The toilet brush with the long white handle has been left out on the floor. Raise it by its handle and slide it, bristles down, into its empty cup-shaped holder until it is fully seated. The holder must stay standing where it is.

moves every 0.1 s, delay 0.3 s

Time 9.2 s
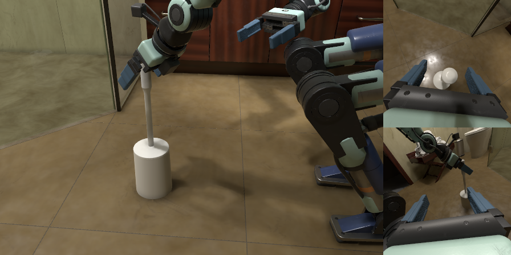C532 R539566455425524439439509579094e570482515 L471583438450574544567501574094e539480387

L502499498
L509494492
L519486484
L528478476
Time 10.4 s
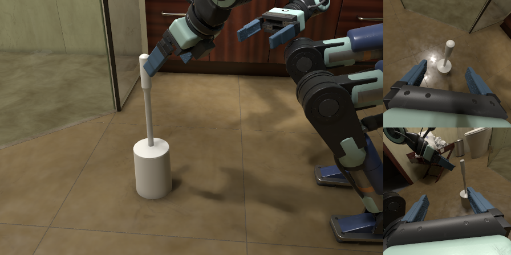C532 R539566455425524439439509579094e570482515 L489568422449574544567501575094e541454382

L500500500
hold
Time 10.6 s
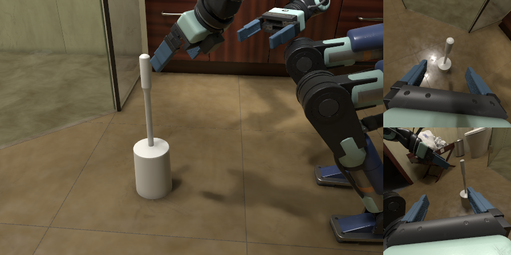C532 R539566455425524439439509579094e570482515 L492565420449574544567501575094e542450381

hold
hold
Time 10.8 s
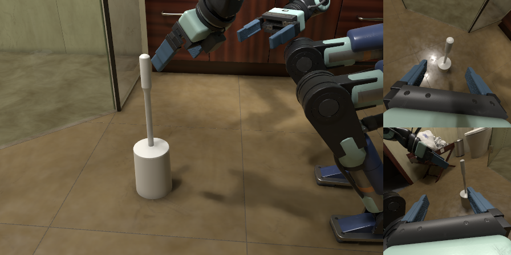C532 R539566455425524439439509579094e570482515 L492565420449574544567501574094e542450380

hold
hold
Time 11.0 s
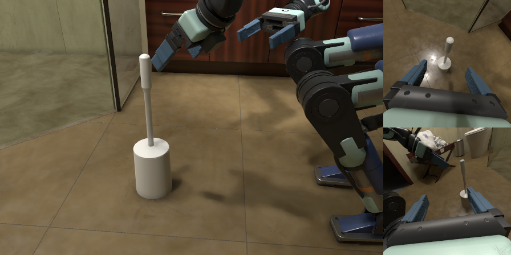C532 R539566455425524439439509579094e570482515 L492564420449574544567501574094e543450380

hold
hold
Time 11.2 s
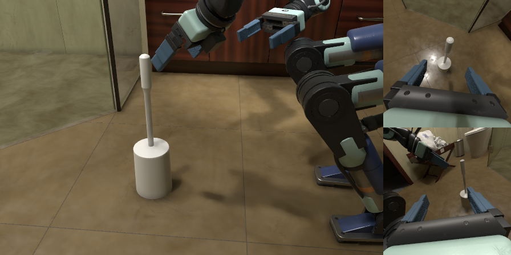C532 R539566455425524439439509579094e570482515 L492565420450574544567501574094e543450380

hold
hold
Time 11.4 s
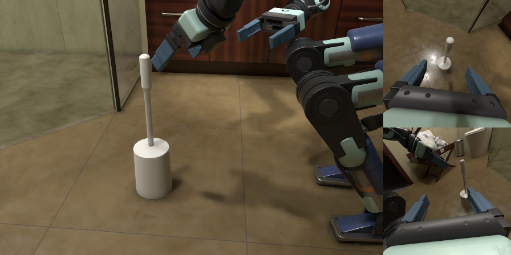C532 R539566455425524439439509579094e570482515 L492565420450574544567501574094e543450380

done
